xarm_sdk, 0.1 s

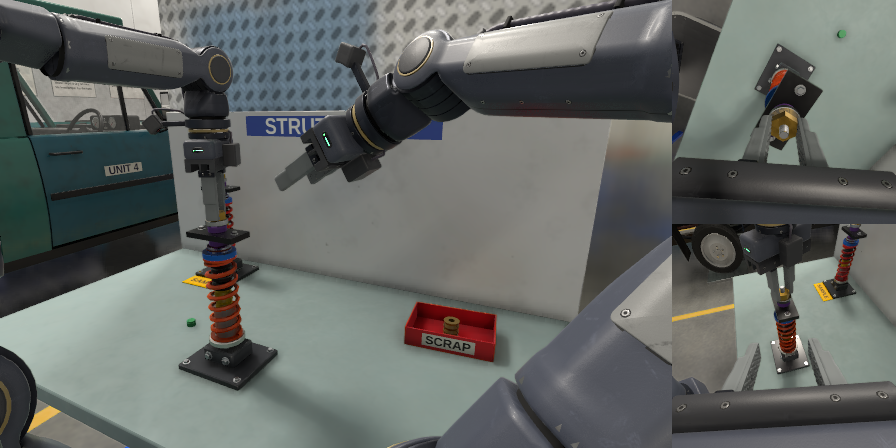R 402 23 371, 26 81 -53, 95 -31 0, 52. L 463 210 296, 0 0 -100, 95 31 0, 26. Base. Camera -92 -199 455, 91 32 -27, 33 -95 -1
right.set_servo_cartesian([402.4, 22.9, 370.7, -179.9, -58.3, 72.0])
right.set_gripper_position(400)
left.set_servo_cartesian([463.1, 209.7, 295.6, -179.9, -0.2, 107.8])
left.set_gripper_position(202)
base.move(0.0, 0.0, 0.0)

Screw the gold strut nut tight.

right.set_servo_cartesian([402.5, 23.0, 370.8, -179.9, -58.2, 72.0])
left.set_servo_cartesian([463.7, 210.4, 295.2, -179.8, -0.2, 79.8])
left.set_gripper_position(1)
